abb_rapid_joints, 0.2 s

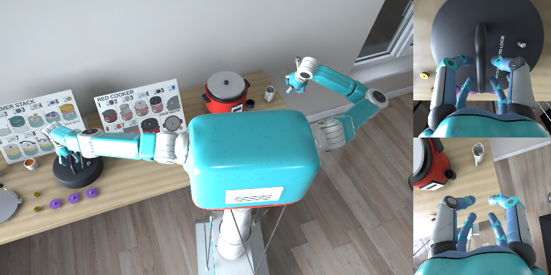R joints 49 65 -35 126 -116 95 17, 450 -292 330, 43 -1 -90, -65 -69 -31, 36, tips 0 -25 123, 24 0 123, 0 25 123, -25 0 123. L joints 26 76 -56 29 -69 66 -78, 279 791 99, -1 0 -100, 87 -49 -1, 46, tips 0 30 123, 29 0 123, 0 -30 123, -30 0 123. Torso joints 574. Base. Camera -575 187 1356, 59 -4 -80, -7 -100 -1
T_ROB_R: MoveAbsJ [48.8,65.5,-34.9,126.5,-115.7,95.2,17.4], vmax, fine, tool0;
T_ROB_R: g_MoveTo 35.9;
T_ROB_R: Set_thumb [0.0,-24.7,123.2];
T_ROB_R: Set_index [24.4,0.0,122.9];
T_ROB_R: Set_middle [0.0,24.6,123.4];
T_ROB_R: Set_ring [-24.7,0.0,123.3];
T_ROB_L: MoveAbsJ [26.4,76.0,-55.6,29.2,-68.9,66.4,-78.3], vmax, fine, tool0;
T_ROB_L: g_MoveTo 46.2;
T_ROB_L: Set_thumb [0.0,29.9,123.2];
T_ROB_L: Set_index [29.3,0.0,123.2];
T_ROB_L: Set_middle [0.0,-29.7,122.8];
T_ROB_L: Set_ring [-29.7,0.0,123.1];
Set_torso [574.1];
Set_base [0.0,0.0,0.0];

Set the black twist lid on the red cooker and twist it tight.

T_ROB_R: g_MoveTo 36.1;
T_ROB_R: Set_thumb [0.0,-24.8,123.2];
T_ROB_R: Set_index [24.6,0.0,122.9];
T_ROB_R: Set_middle [0.0,25.2,123.1];
T_ROB_R: Set_ring [-24.6,0.0,123.3];
T_ROB_L: MoveAbsJ [27.1,74.5,-55.8,26.7,-69.1,66.3,-79.5], vmax, fine, tool0;
T_ROB_L: g_MoveTo 46.4;
T_ROB_L: Set_thumb [0.0,30.1,123.2];
T_ROB_L: Set_index [29.6,0.0,123.3];
T_ROB_L: Set_middle [0.0,-29.8,122.9];
T_ROB_L: Set_ring [-30.0,0.0,123.2];
